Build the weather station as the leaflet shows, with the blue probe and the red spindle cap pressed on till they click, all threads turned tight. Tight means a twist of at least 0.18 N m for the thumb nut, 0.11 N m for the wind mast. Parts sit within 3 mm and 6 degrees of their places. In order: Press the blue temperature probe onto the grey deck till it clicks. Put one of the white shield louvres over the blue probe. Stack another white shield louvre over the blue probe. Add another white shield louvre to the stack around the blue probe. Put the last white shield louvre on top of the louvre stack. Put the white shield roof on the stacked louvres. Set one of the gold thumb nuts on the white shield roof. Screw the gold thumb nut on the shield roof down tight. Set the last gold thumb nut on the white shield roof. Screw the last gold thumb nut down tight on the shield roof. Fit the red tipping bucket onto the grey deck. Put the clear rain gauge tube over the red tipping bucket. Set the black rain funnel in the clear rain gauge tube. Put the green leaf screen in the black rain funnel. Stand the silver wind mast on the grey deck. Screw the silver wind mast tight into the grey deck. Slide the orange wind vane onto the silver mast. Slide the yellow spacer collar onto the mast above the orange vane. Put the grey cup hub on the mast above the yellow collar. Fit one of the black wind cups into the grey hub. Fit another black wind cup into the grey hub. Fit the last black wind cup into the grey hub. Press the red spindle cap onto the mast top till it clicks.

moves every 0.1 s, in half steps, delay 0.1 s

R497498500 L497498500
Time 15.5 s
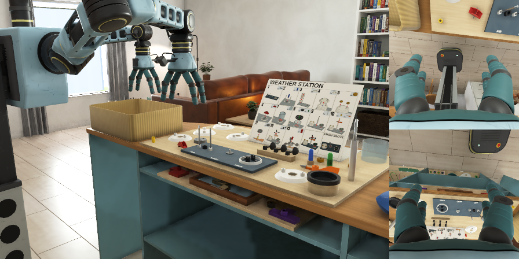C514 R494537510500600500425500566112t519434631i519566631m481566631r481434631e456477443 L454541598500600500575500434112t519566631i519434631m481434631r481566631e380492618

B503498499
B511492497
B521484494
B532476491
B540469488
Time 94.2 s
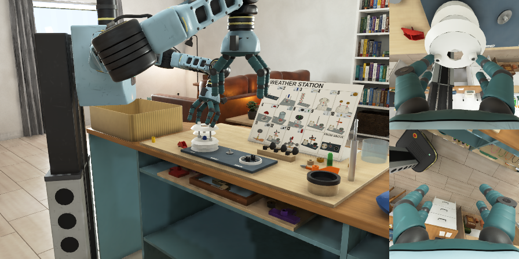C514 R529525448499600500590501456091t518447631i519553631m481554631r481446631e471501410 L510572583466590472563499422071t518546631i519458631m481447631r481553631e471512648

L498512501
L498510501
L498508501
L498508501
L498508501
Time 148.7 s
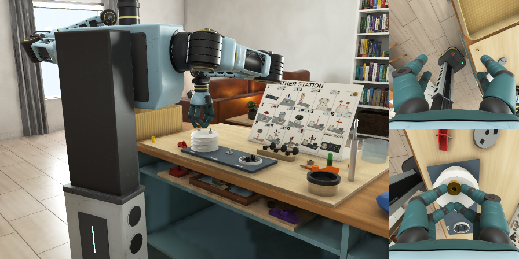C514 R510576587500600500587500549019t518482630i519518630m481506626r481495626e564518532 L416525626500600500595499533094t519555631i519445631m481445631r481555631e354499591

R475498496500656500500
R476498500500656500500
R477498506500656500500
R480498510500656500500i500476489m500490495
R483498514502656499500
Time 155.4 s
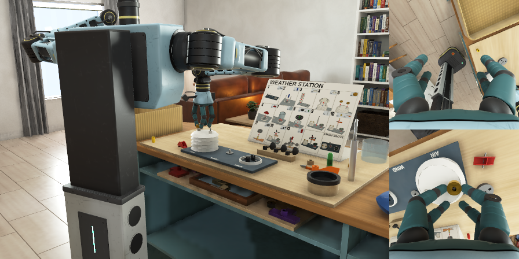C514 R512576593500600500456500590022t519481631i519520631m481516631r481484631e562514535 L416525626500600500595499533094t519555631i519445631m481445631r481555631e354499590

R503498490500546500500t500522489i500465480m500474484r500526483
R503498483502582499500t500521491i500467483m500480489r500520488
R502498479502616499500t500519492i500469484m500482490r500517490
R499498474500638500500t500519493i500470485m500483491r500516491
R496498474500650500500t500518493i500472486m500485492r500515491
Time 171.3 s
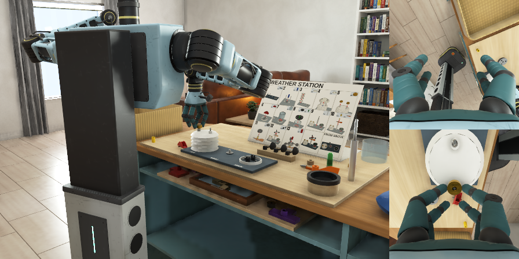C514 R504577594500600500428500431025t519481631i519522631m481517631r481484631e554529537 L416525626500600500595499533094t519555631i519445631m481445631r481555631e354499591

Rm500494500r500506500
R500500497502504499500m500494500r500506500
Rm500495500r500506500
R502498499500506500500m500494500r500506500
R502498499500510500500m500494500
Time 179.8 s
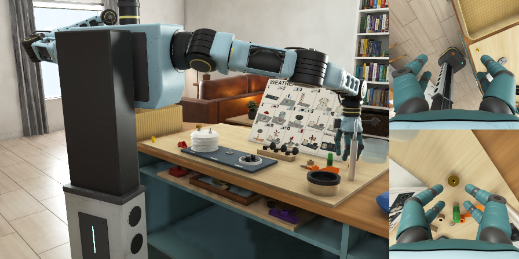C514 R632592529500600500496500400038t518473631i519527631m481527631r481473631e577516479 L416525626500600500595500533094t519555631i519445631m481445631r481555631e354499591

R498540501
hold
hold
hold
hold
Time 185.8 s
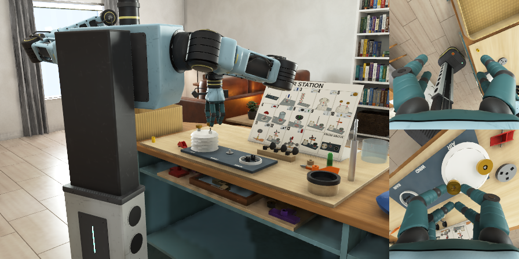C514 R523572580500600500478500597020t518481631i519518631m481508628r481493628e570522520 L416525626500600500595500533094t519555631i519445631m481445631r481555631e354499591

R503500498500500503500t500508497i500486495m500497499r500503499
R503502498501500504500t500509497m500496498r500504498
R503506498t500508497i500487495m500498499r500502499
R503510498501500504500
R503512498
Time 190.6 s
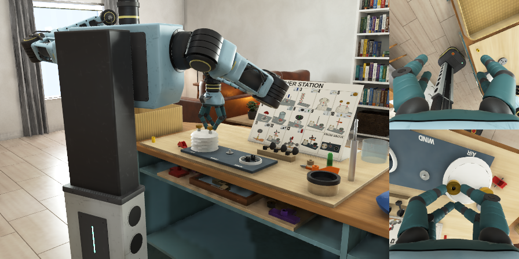C514 R521576583498600499415499553020t518481631i519517631m481507627r481494627e563535521 L416525626500600500595499533094t519555631i519445631m481445631r481555631e354498590

R499498498500496500500t500502500i500496499m500499500r500501500
R497496500500482500500t500499500i500501500m500501500r500499500
R496492501500462500500t500497500i500503500m500503500r500497500
R488484501502424499500t500495500i500505500m500505500r500495500
R481478501502388499500t500494500i500506500m500512502r500488502e507462524
R476480497500360500500t500498500i500503500m500512503r500487503e509456526
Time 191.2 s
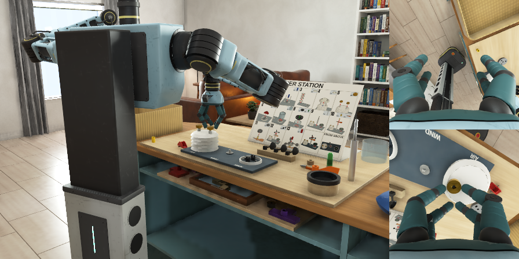C514 R520575584499600498405499531029t518477631i519522631m481511628r481490628e563534522 L416525626500600500595500533094t519555631i519445631m481445631r481555631e354498591

R477488495500348500500m500511503r500489503e509456523
R477494489500344500500r500493502
R480498485501342502500m500504501
R482498481501342502500
R485498476501342502500r500498500
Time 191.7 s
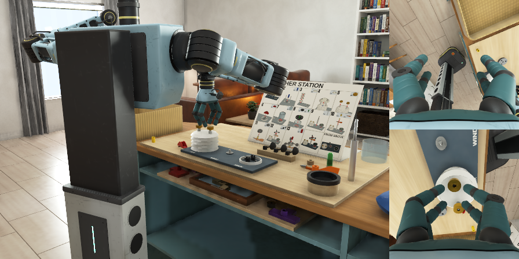C514 R516573583501600498424499435032t518476631i519524631m481523631r481477631e565527526 L416525626500600500595500533094t519555631i519445631m481445631r481555631e354499591

R490498473500342500500m500501500
R495498472500342500500
R500500473500342500500
R506500474500342500500
R511500475498342501500
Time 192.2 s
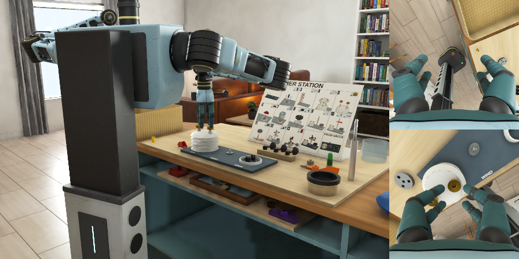C514 R514573578502600500520499402032t518476631i519524631m481524631r481476631e567523525 L416525626500600500595499533094t519555631i519445631m481445631r481555631e354499591

R515498477498342501500
R519498479498342501500
R523498484500342503500
R525500490500342503500
R525500494498340501500
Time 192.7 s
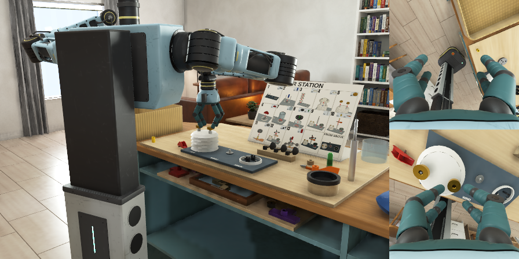C514 R517573575501600500596499471032t518476631i519524631m481524631r481476631e570519521 L416525626500600500595499533094t519555631i519445631m481445631r481555631e354499591

R526498501500340500500
R523498505500340500500
R523498511500342500500
R518498514500342500500
R514500517500342500500
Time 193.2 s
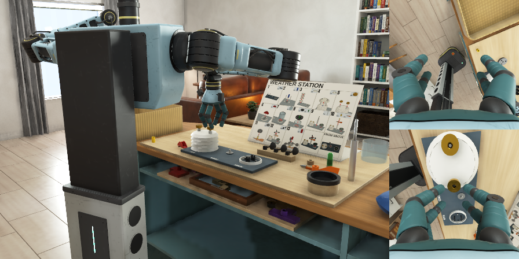C514 R522572576500600500571500570032t518476631i519524631m481524631r481475631e572516518 L416525626500600500595500533094t519555631i519445631m481445631r481555631e354499591

R510502520500342500500
R504512522500342500500
R499522523500350500500
R498520514500388500500
hold
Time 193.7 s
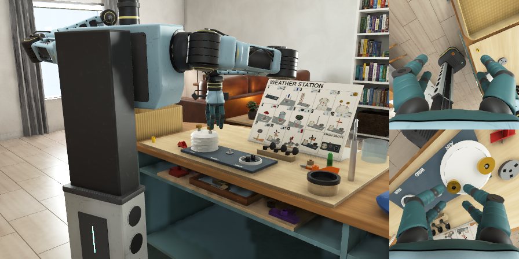C514 R523575580500600500475500597032t518476631i519524631m481524631r481475631e572514521 L416525626500600500595500533094t519555631i519445631m481445631r481555631e354499591

R500504500
hold
hold
hold
Rt501505500i500495500m500495500r500506500
hold
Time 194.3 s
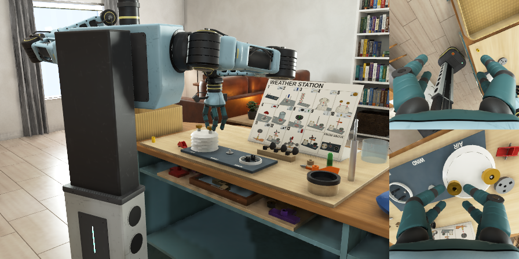C514 R523576581500600500457500590032t518476631i519524631m481524631r481476631e571515522 L416525626500600500595500533094t519555631i519445631m481445631r481555631e354499591

Rt500505500i500495500m500495500
R500500497500502500500
R500500497500504500500t500508497i500488496m500488496r500512496
R500500497500508500500t500517492i500474488m500475488r500525488
R501500494500524500500t500522489i500466481m500469482r500531482e502494499
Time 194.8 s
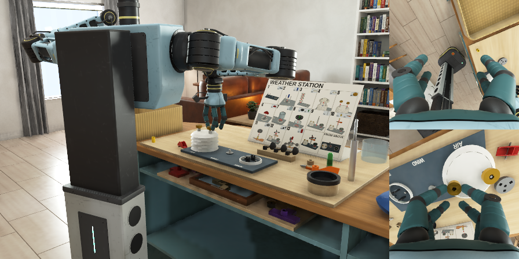C514 R523576581500600500458500591021t519482631i519519631m481513629r481487630e571515522 L416525626500600500595500533094t519555631i519445631m481445631r481555631e354499591

R503498490502546499500t500519491i500469484m500480489r500520488
R504498485502582499500t500519492i500470485m500484492r500516492
R502498479500616500500m500485492r500515492
R499498474500640500500i500471486m500486492
R494498475500650500500t500517493i500473487m500487493r500514493
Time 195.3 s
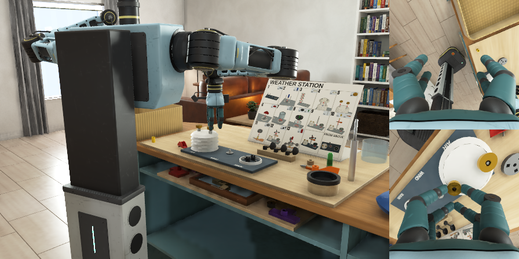C514 R523576579500600500503500600019t518483630i519518630m481505626r481495626e572514520 L416525626500600500595500533094t519555631i519445631m481445631r481555631e354499590

R490498475500654500500t500516494i500474488m500488494r500512494
R485498479500656500500m500489494
R482498481500656500500t500515494i500475489r500511494
R478498486500656500500t500515495i500476490m500490495r500510495
R476498490500656500500t500514495i500477491m500491496
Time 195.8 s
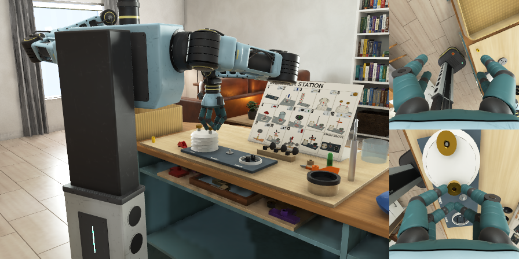C514 R521576575501600500588500548019t518483630i519518631m481506627r481494627e572518518 L416525626500600500595500533094t519555631i519445631m481445631r481555631e354499590

R475498496500656500500m500492496r500509496
R476500500501658502500i499479491r500508496
R477498506501658502500t500512496i499480492m500494497r500507497
R480500510500658500500i499481492r500506497e486518518
R483498514500656500500t500511497i499482493m500495498r500505498e485514520
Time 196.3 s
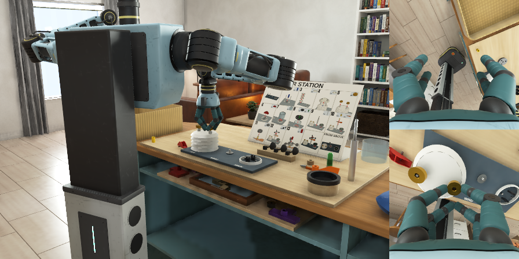C514 R516576575500600500590500457019t518483630i519518631m481506627r481494627e570522520 L416525626500600500595500533094t519555631i519445631m481445631r481555631e354498590

R487500517500656500500i499482493m500496498r500504498
R491500519502656499500i499483493
R495500521502656499500t501510497i499484494m500497499r500503499
R501500522500656500500t501509497i499486495m500499499r500501499
R507500520500656500500t500508497i499487495m500499500
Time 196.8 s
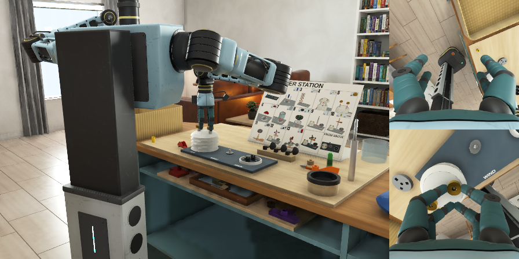C514 R514576579500600500496500400020t519482631i519518631m481507627r481494627e567525523 L416525626500600500595500533094t519555631i519445631m481445631r481555631e354499591

R511500519500656500500i499488496m500501500r500500499
R516500516500656500500i499488496r500500501
R519500513500656500500t500509497i499486495m500498499r500502499
R523500508500658500500t500511497i499483494m500495498r500505498
R524498503500658500500t500511496i499483493
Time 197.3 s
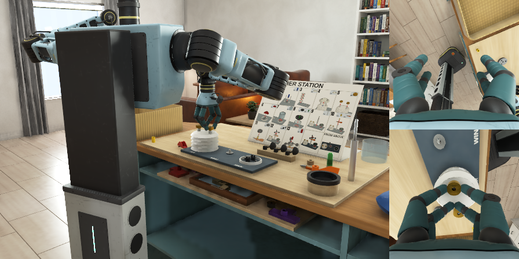C514 R516576583500600500411500454020t518482631i519518631m481507627r481493627e564530524 L416525626500600500595500533094t519555631i519445631m481445631r481555631e354499591

R525500497500656500500i499483493
R523500494502648499500i499484494m500497499r500503499
R517500493500610500500t501510497i499485494
Ri499485494
R505498497500528500500i499485495
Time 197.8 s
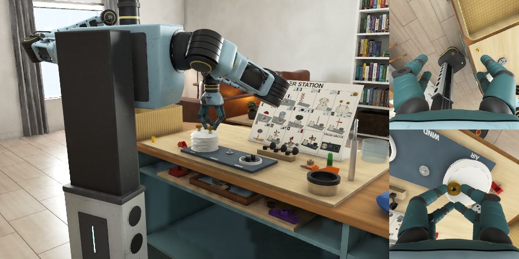C514 R521576583500600500411500545020t519482631i519518631m481507627r481494627e564534521 L416525626500600500595500533094t519555631i519445631m481445631r481555631e354499591

Rt500509497i499486495m500498499r500502499
Ri499486495
Ri499486495
Rt500507498i499490496m500499499r500501499
R500500497500498500500t500502499i500496499m500499500r500501500
R499498498500494500500t500499500i500501500m500501500r500499500
R497496500500480500500t500497500i500503500m500503500r500497500
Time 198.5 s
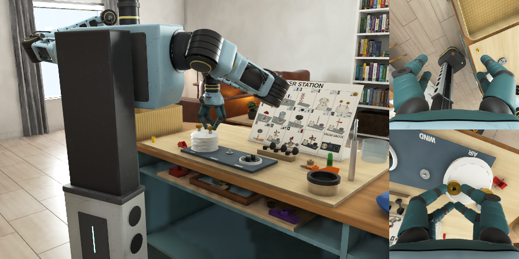C514 R521576583500600500414500551021t519482631i519519631m481507627r481493627e564534521 L416525626500600500595500533094t519555631i519445631m481445631r481555631e354499591

R494492499500462500500t500495500i500505500m500505500r500495500
R488484501500424500500t500494500i500506500m500512502r500488502
R483478500500388500500t500497500i500503500m500512503r500487503
R479480498500362500500m500510503r500489503
R477488495500350500500m500507502r500493502
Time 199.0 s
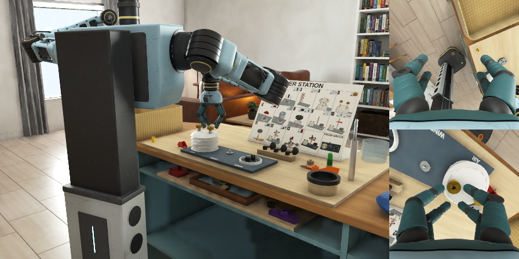C514 R519574584500600500402500520033t519475631i519525631m481517629r481483629e564532523 L416525626500600500595500533094t519555631i519445631m481445631r481555631e354499591

R477494489500344500500
R478498486501342502500
R482498481501342502500
R486500478500342500500r500499500
R491498474500344500500
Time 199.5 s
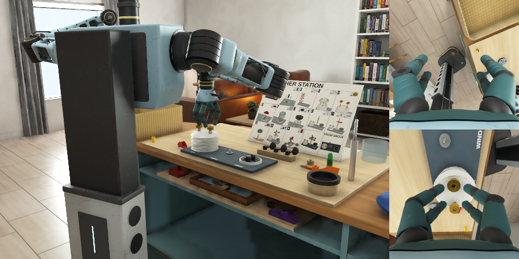C514 R515573582500600500433500426033t519475631i519525631m481524631r481477631e565528525 L416525626500600500595500533094t519555631i519445631m481445631r481555631e354499591

R497500472500342500500
R502498472500342500500
R506500474500342500500
R511500475500344500500
R514498478500344500500
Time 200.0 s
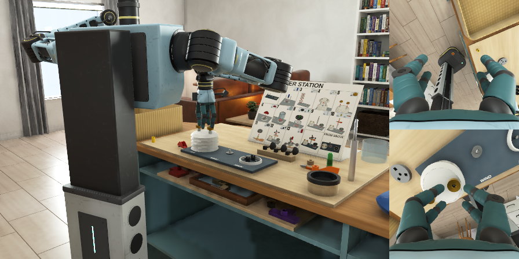C514 R514573577500600500533500406033t519475631i519525631m481524631r481476631e568524523 L416525626500600500595499533094t519555631i519445631m481445631r481555631e354499591

R520498480498342501500
R522498486498342501500
R525500490500342500500
R524500495500342500500
R526500501500342500500
